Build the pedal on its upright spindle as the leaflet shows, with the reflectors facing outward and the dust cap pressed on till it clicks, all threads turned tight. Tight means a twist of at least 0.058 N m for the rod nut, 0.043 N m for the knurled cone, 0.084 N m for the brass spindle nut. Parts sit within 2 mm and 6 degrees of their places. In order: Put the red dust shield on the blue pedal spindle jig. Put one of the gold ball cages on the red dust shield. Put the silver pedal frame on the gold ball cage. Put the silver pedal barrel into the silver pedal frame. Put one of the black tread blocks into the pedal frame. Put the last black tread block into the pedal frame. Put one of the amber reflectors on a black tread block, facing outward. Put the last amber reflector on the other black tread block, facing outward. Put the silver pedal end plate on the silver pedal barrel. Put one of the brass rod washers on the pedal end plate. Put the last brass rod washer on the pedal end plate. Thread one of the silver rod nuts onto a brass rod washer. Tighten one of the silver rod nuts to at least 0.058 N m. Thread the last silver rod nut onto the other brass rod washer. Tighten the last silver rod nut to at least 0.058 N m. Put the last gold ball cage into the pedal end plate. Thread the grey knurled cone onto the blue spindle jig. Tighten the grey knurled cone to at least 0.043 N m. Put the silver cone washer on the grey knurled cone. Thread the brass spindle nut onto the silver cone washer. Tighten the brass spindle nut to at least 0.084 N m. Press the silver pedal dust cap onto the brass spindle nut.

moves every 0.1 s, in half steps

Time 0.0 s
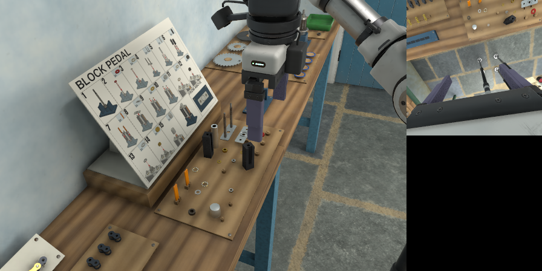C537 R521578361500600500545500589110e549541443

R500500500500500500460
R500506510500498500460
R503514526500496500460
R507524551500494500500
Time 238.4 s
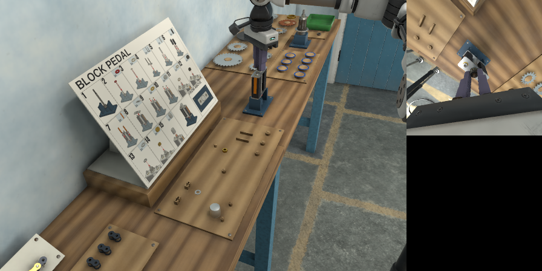C537 R536626497500600500461500592016e620574463

R500500500501602502500
R500500500501604502500
R500500500500604500500e502494499
R500500500500604500500
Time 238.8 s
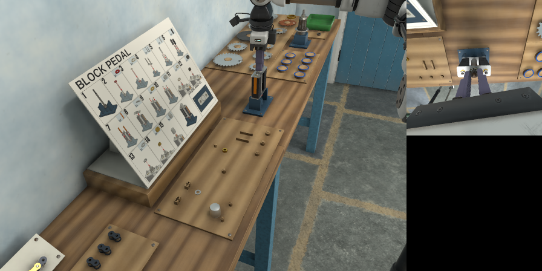C537 R536626497500600501537499593016e620573462

R500500500500604500500e497488500
R500498500500604503500
R500498500501604502500e503488497
R500498500500604500500
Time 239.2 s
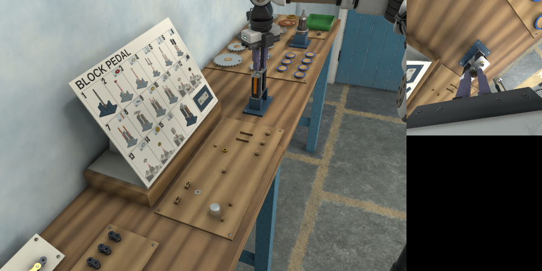C537 R536626497500600501592500539016e620570462

R500498500500604500500e499486498
R500498500501604502500
R500498500501604502500e500484497
R500498500501604502500
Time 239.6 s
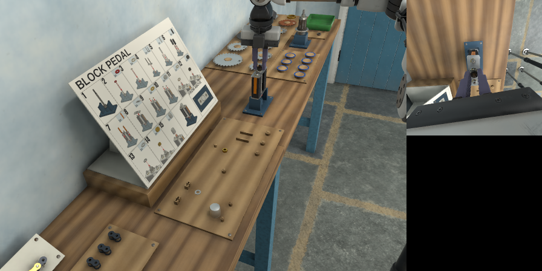C537 R536626497500600500593500463016e620568462

R500498500501602502500e499488498
R500498500501602502500
R500498500501604502500e500484497
R500498500500604503500
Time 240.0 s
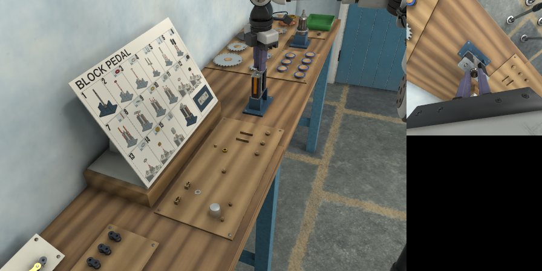C537 R537626496500600501539500408016e619565461

R500498500500604503500e497482497
R500498500500580500510
R500498500500538500507
R500498500500510500500
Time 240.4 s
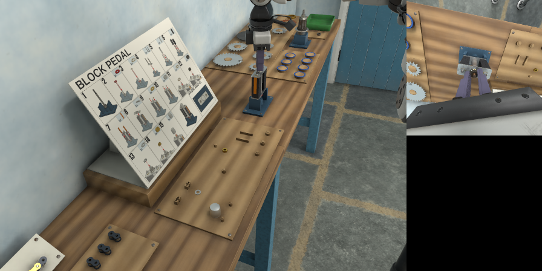C537 R537626496500600500494500400016e619563461

hold
hold
R500500500
R500500500500476500500
